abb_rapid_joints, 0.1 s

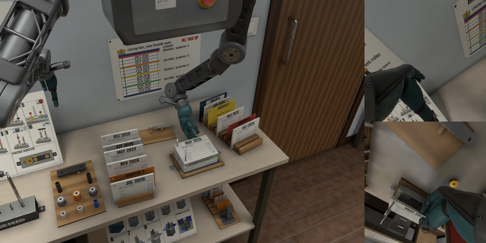R joints 12 11 -56 48 49 -96 32, 115 -137 80, -100 -3 1, -1 -10 -99, 14, tips 15 33 125, 23 61 125, 6 62 125, -10 41 66. L joints -54 35 13 134 18 -45 22, 284 348 295, 0 0 -100, -100 0 0, 96, tips 15 12 123, 21 -106 124, 4 -106 125, -13 -107 122. Torso joints 681. Base. Camera -777 295 915, 73 -31 -61, -39 -92 0
T_ROB_R: MoveAbsJ [11.6,10.7,-56.2,48.1,48.6,-95.6,32.3], vmax, fine, tool0;
T_ROB_R: g_MoveTo 13.7;
T_ROB_R: Set_thumb [15.4,32.8,124.5];
T_ROB_R: Set_index [23.4,60.7,125.1];
T_ROB_R: Set_middle [5.8,62.2,125.3];
T_ROB_R: Set_ring [-9.9,40.6,66.0];
T_ROB_L: MoveAbsJ [-53.8,34.5,13.3,134.4,18.2,-45.2,21.7], vmax, fine, tool0;
T_ROB_L: g_MoveTo 96.0;
T_ROB_L: Set_thumb [15.1,12.0,123.1];
T_ROB_L: Set_index [21.1,-105.7,124.2];
T_ROB_L: Set_middle [4.0,-106.2,125.3];
T_ROB_L: Set_ring [-12.5,-106.9,121.5];
Set_torso [680.7];
Set_base [0.0,0.0,0.0];

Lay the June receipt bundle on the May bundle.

T_ROB_R: MoveAbsJ [12.8,11.1,-55.6,49.6,49.0,-97.9,32.7], vmax, fine, tool0;
T_ROB_R: g_MoveTo 12.8;
T_ROB_R: Set_thumb [15.5,32.6,124.3];
T_ROB_R: Set_index [23.3,60.4,125.0];
T_ROB_R: Set_middle [5.8,61.6,125.1];
T_ROB_R: Set_ring [-9.9,40.6,65.6];
Set_base [0.0,0.1,0.0];
